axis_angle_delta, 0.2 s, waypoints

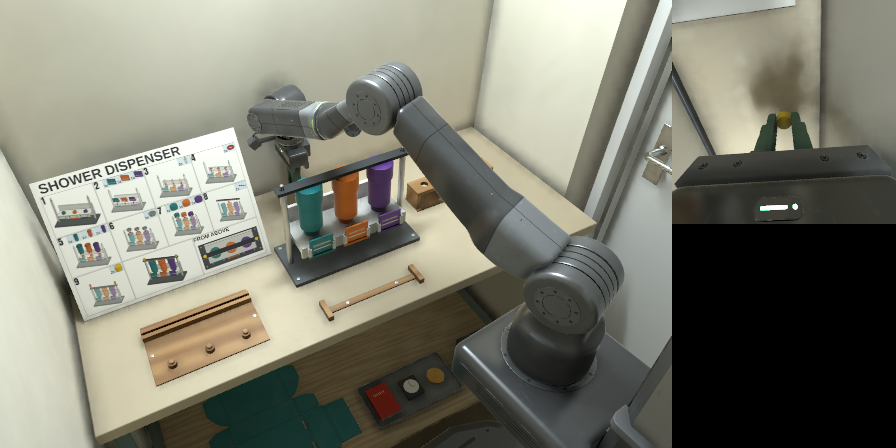R 768 125 54, 0 0 -100, 99 -14 0, 19. Base. Camera -230 614 907, 63 -39 -67, -54 -84 -3

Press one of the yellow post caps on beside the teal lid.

position: -0.1 0.1 5.8; rotation: 0.16 0.99 0.00 0.1; gripper: 0.0
base: 0.0 0.0 0.0
